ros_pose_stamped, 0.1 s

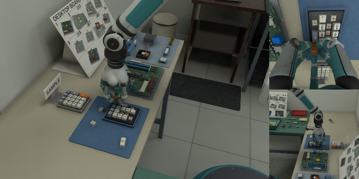R 626 192 61, 1 0 -100, 69 72 0, 28, tips 0 -22 146, 22 -7 146, 11 16 145, -14 20 146, -19 -6 145. Camera 206 845 749, 36 -68 -64, -87 -49 3
pose: {position: {x: 0.6264, y: 0.1919, z: 0.0611}, orientation: {x: 0.374, y: 0.927, z: 0.000, w: 0.003}}
gripper: {position: 0.0281}
thumb: {thumb_x: 0.0000, thumb_y: -0.0224, thumb_z: 0.1463}
index: {index_x: 0.0216, index_y: -0.0067, index_z: 0.1459}
middle: {middle_x: 0.0114, middle_y: 0.0155, middle_z: 0.1451}
ring: {ring_x: -0.0144, ring_y: 0.0198, ring_z: 0.1463}
little: {little_x: -0.0187, little_y: -0.0061, little_z: 0.1452}

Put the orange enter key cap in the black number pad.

pose: {position: {x: 0.5784, y: 0.1841, z: 0.0592}, orientation: {x: 0.382, y: 0.924, z: -0.002, w: -0.001}}
gripper: {position: 0.0247}
thumb: {thumb_x: 0.0000, thumb_y: -0.0211, thumb_z: 0.1456}
index: {index_x: 0.0188, index_y: -0.0067, index_z: 0.1449}
middle: {middle_x: 0.0111, middle_y: 0.0153, middle_z: 0.1449}
ring: {ring_x: -0.0131, ring_y: 0.0178, ring_z: 0.1451}
little: {little_x: -0.0192, little_y: -0.0066, little_z: 0.1445}
